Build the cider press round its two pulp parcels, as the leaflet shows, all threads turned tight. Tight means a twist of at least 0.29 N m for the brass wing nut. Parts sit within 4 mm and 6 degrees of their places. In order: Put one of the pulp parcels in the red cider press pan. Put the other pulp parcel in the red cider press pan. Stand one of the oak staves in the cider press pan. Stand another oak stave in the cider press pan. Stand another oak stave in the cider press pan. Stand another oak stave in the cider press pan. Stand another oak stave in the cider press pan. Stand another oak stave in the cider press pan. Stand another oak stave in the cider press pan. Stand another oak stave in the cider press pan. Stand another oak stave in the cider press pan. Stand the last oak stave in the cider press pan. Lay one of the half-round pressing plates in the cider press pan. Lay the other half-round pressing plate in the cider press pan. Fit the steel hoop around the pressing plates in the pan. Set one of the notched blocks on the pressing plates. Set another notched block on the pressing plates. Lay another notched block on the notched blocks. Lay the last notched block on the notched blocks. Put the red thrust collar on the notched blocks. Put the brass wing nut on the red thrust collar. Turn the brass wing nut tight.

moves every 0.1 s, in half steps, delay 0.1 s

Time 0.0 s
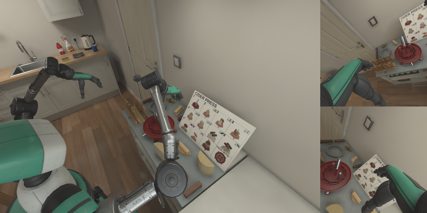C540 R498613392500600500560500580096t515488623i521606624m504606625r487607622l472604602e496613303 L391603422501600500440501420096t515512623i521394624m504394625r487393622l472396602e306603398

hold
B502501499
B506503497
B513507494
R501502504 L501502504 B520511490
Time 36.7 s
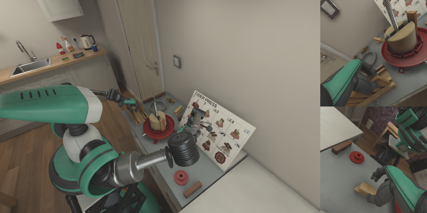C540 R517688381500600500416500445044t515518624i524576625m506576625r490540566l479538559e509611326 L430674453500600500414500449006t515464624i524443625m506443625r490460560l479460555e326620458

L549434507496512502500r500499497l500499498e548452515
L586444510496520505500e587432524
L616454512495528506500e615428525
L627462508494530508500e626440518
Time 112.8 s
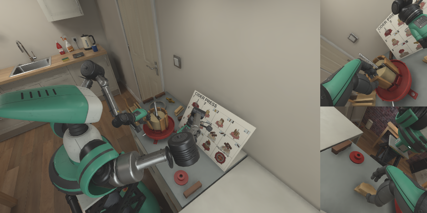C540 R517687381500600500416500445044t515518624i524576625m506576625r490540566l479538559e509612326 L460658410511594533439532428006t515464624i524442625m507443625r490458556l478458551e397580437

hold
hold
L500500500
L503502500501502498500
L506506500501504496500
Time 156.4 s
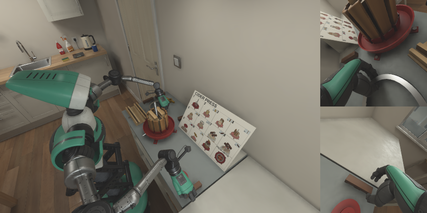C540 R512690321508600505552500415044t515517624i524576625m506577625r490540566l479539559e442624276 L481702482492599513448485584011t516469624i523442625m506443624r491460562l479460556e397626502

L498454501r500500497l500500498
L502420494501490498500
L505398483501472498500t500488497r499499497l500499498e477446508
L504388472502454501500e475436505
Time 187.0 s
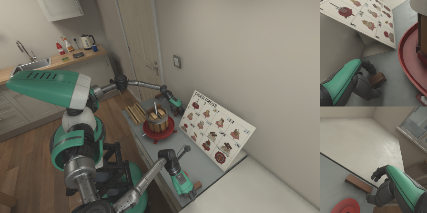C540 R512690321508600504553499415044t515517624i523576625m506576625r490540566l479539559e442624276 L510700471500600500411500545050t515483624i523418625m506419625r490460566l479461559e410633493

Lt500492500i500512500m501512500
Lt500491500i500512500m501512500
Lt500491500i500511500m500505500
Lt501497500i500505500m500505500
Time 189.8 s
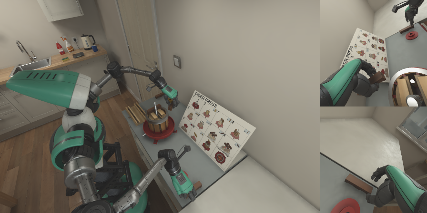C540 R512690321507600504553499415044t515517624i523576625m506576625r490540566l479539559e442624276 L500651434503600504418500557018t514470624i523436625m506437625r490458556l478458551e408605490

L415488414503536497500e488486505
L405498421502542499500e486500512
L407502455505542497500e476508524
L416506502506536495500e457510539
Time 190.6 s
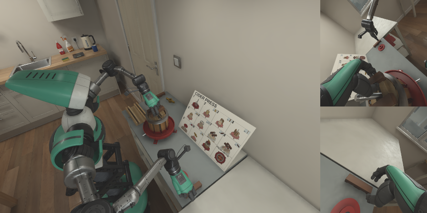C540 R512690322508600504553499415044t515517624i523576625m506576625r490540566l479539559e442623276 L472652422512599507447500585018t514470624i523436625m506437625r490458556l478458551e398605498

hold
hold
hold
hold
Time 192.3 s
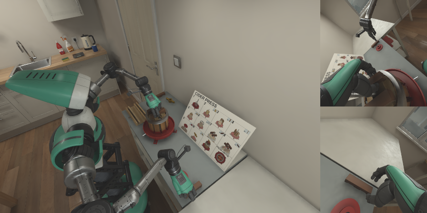C540 R512690321508600504553499415044t515517624i523576625m506576625r490540566l479539559e442623276 L473657423508600503450502587018t514470624i523437625m506437625r490457556l478458551e398609499

L503500503498500506500
L503502503496500505500
L502502501496500507500
L500502500
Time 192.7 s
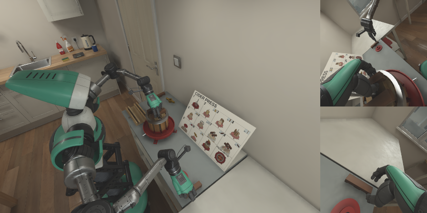C540 R512690321508600504553499415044t515517624i523576625m506576625r490540566l479539559e442623276 L473657423504600500450502586018t514470624i523437625m506437625r490457556l478458551e399610499

L498502499
hold
hold
R502522499502502501500 L498502499t501487496i499507498m500507497
R504544499t500503500i500498500m500498500e508512507 Lt500499500i500501500m500501500
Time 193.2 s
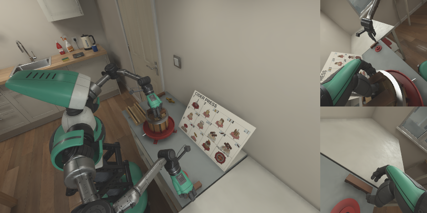C540 R512690321508600504553499415044t515517624i523576625m506576625r490540566l479539559e442623276 L473657423502600499450502586018t513470624i523437625m506437625r490457556l478458551e399611499

R504552499t500508500i500492500m500492500e510516507 Lt500501500i500499500m500499500
R502542499t500512500i500489500m500488500e507512504 Lt500501500i500498500m500498500
R501524498t500511500i500489500m500488500 L500502500t500501500i500497500m500498500
Rt500509500i500491500m500495500 L500498500t500499500i500499500m500500499
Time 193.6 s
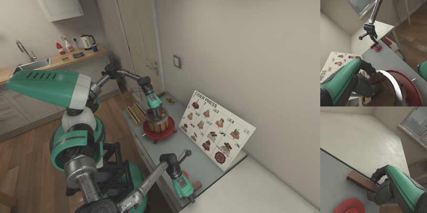C540 R513700321507600505552500415027t515526624i523568625m506567625r490540566l479539559e444625278 L473657423502600499450502586023t513472624i523435625m506435625r490457556l478458551e399611499

R500502500t500499500i500496500m500495500 L499474498499498502500t501505500i500495500m500495500r500501501l500500501
Rt500502499i500499499m500497499 L499442496498492501500t501512500i500490500m500490500r500502503e494470494
Rt501512496i499495498m499493497r500500497l500501498 L498408491498470501500t501510500m500490500r500503504l501502505
Rt502523493i499492497m499491496l501500497 L497392495497446503500t501506500i501494500r500501506l500501504
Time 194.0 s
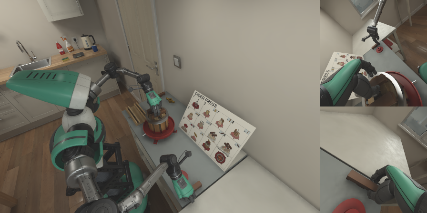C540 R513700321507600505552500415021t515527624i523564625m507563625r490540566l479539559e444626278 L473650423501600499446502584037t514479624i523427625m506428625r490459558l478459552e399609499

Rt502525492i499490497m499489495r500500497l501501497 L496392522497432503500r500501505
Ri499489497r500500497l501501497 L497404558497430503500r500501503l500500502e447444503
R499498502m500488495r500500497 L500428584497430503500r500500502e441458509
Rr500500497l500500498 L499452594498428501500r500500502l500500502e442472512
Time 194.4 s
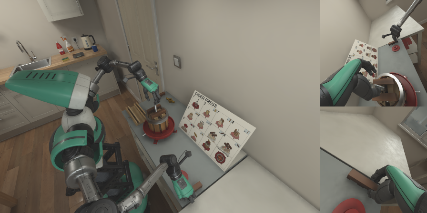C540 R513701321507600505552500415018t515530624i524563625m506563625r490540562l479540556e444625278 L472630429500600496415502553044t515483624i524424625m506424625r490460563l478460557e392597498

Rr500500497l500500498 L498470602498428501500l500500502e445484515
L498480610498428499500r500500502e447492515
Rr500501497l500501498 L497486620500432500500e451500516
L497492627500438500500l501501501e457508516
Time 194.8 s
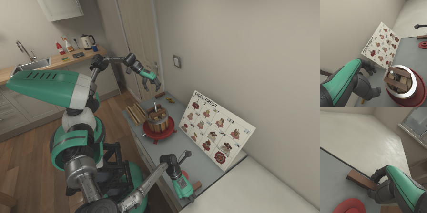C540 R513700321507600505552500415018t515529624i524563625m507563625r490540559l479540553e444626278 L472624449502600494400502506044t515483624i524424625m506424625r490460566l478460559e380593501

L498502631500442500500e464514516
Rr500501499l500501499 L500512632500444500500e468516515
L498520629500442500500e475516513
L498530625499438502500e482516511
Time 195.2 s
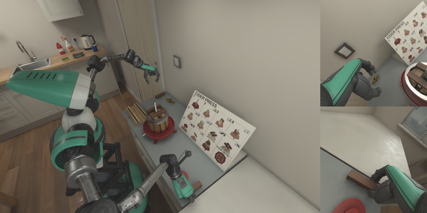C540 R513700321507600505552500415018t515529624i524563625m507563625r490541557l478541552e444626278 L472625475504600494406502466044t515483624i524424625m506424625r490460566l479461560e372595504

Rr499501499l500500499 L499544621499434502500e491516508
L499558615500430500500e500516506
L500570609501428498500e509514505
L498580602501426498500e518514503
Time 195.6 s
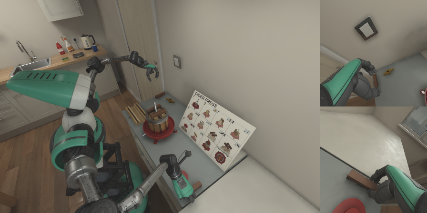C540 R513700321507600505552500415018t515529624i524563625m507563625r490542556l478542551e444626278 L471634498507600494431501428044t515483624i524424625m506424625r490460566l479461560e370599506

L499590592501426498500e527512500
L498598583501426496500e540516498
L501602573501426496500e546528499
L501610567501426496500e559538497
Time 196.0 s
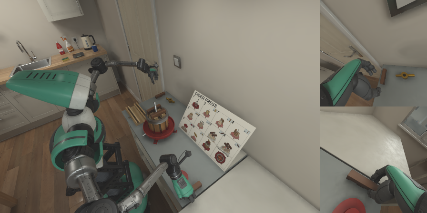C540 R513700321507600505552500415018t515529624i524563625m507563625r490542556l478542551e444626278 L471649514510599497469500405044t515483624i524424625m506424625r490460566l479461560e374601506

L500614561501426496500e563538492
L500614554501428496500e571540486
L499606544501434496500e567540481
L500596534501442496500e563540479
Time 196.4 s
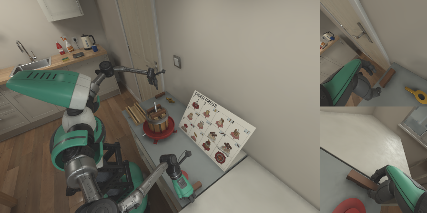C540 R513700321507600505552500415018t515529624i524563625m507563625r490542556l478542551e444626278 L471674529512599503525500403044t515483624i524424625m506424625r490460566l479461560e387609505

L501580525499452496500e556538480
L498568520499460498500
L498540512501476498500
L499516504
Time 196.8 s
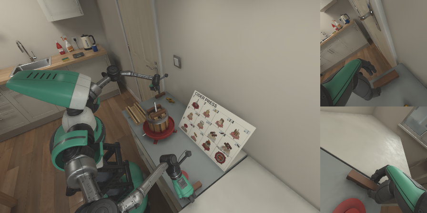C540 R513700321507600505552500415018t515529624i524563625m507563625r490542556l478542551e444626278 L471690534512599507555499416044t515483624i524424625m506424625r490460566l479461560e398617501

Rt503524491i498489496r500501500
hold
hold
R499472504500498500500
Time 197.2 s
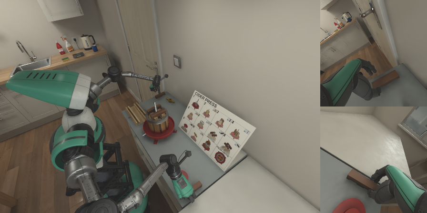C540 R513700321507600505552500415018t516530624i524563625m507563625r490543556l478542551e444626278 L471691534512599508556500417044t515483624i524424625m506424625r490460566l479461560e399618501

R497442511500492500500
R487418536502470499500
R477412562505448497500
R469408581506434495500
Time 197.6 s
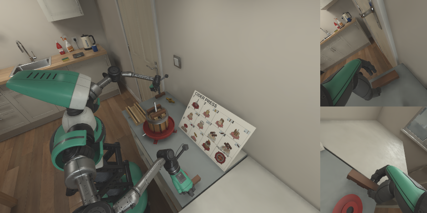C540 R511689326507600507563501422018t516530624i524563625m507563625r490543556l478542551e441625276 L471691534512599508556500417044t515483624i524424625m506424625r490460566l479461560e399618501

R467410588506430495500
R464414591505430497500
R463418595507430498500
R460422599507432498500
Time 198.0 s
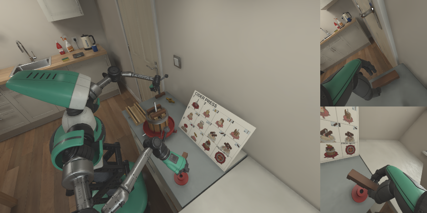C540 R504671344505599513591500460018t516530624i524563625m507563625r490543556l478542551e436625273 L471691534512599508556500417044t515483624i524424625m506424625r490460566l479461560e399618501

R457428602507436498500
R453436607506440500500e525468520
R452444611508446502500e533458529
R449454614508450502500e541452538
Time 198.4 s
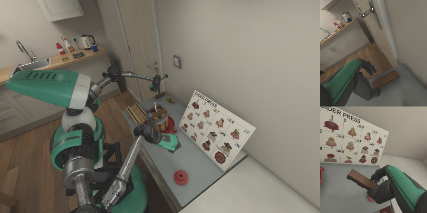C540 R495657364500599517600500502018t516530624i524563625m507563625r490543556l478542551e439621274 L471691534512599508556500417044t515483624i524424625m506424625r490460566l479461560e399618500

R446466615506452502500
R445470619506452502500
R445476619505452504500
R447478620507448504500e549460567
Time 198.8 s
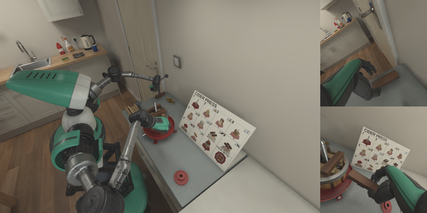C540 R484650387493598519594500535018t516530624i524563625m507563625r490543556l478542551e448612283 L471691534512599508556500417044t515483624i524424625m506424625r490460566l479461560e399618501

R453478621508450502500e548460577
R463476621e547456592
R474478613502498501500e543450605
R488494586500512500500
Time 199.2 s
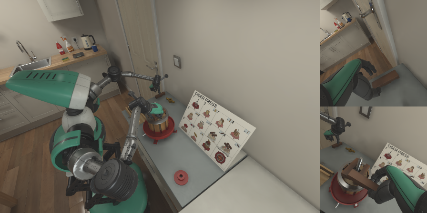C540 R475646411487597518581500558018t516530624i524563625m507563625r490543556l478542551e457603298 L471691534512599508556500417044t515483624i524424625m506424625r490460566l479461560e399618500

R501508552500512500500
R504514520
hold
hold
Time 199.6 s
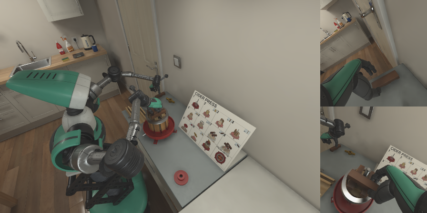C540 R474647420488598518585501553018t516530624i524563625m507563625r490543556l478542551e462598312 L471691535512599508556500417044t515483624i524424625m506424625r490460566l479461560e399618501

hold
R499500502
hold
Rt501523492i498488496
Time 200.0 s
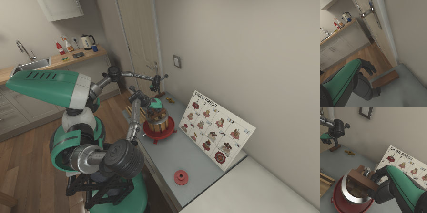C540 R474647420488597519585500553018t516530624i524563625m507563625r490543556l478542551e462599312 L471691534512599508556500417044t515483624i524424625m506424625r490460566l479461560e399618500

R501502498
R501506498502498499500
R500510500502496499500
R502512501502496499500
R502512499502496501500
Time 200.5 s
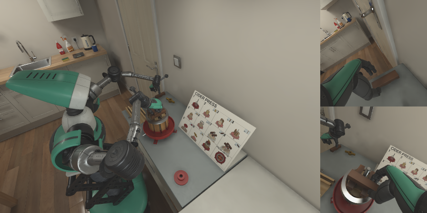C540 R474648420488597520584500554018t515530624i523563625m507563625r490543556l478542551e462599311 L471691534512599508556500417044t515483624i524424625m506424625r490460566l479461560e399618501

R500510500
R496504505502498501500
R493502508
R496502507498500499500
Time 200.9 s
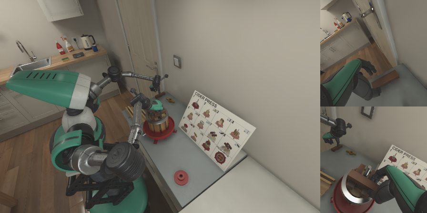C540 R474650421487597520583499556018t515530624i523563625m507563625r490543556l478542551e463601311 L471691534512599508556500417044t515483624i524424625m506424625r490460566l479461560e399618501

R497504503497500497500
R500502500493500496500
R500502500490500493500
R497500503
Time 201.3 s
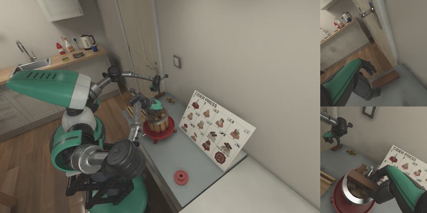C540 R474651421489598518583499556018t515530624i523563625m507563625r490543556l478542551e463600313 L471691534512599508556500417044t515483624i524424625m506424625r490460566l479461560e399618501

R496500507495500496500
R496498507495500496500
R497500503493500496500
R499500498495500496500
